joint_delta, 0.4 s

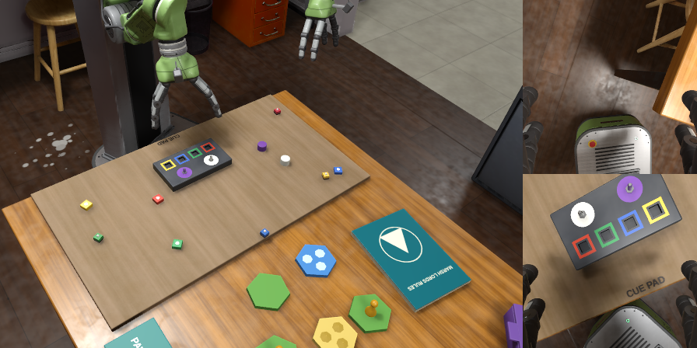R joints 27 -40 69 100 121 147 -129, 382 -352 100, 26 -14 -95, -73 -68 -11, 126, tips 18 -74 147, 18 74 147, -18 74 147, -18 -74 147. L joints -7 -18 77 61 135 139 -136, 519 111 100, 19 -16 -97, -6 -99 15, 126, tips 18 74 147, 18 -74 147, -18 -74 147, -18 74 147. Torso joints 595. Camera 929 -1076 832, -29 64 -71, 87 49 7

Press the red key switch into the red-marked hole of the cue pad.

R463506488508495492524475t500515499i500483499m500483499r500517499 L500499499501501499501500
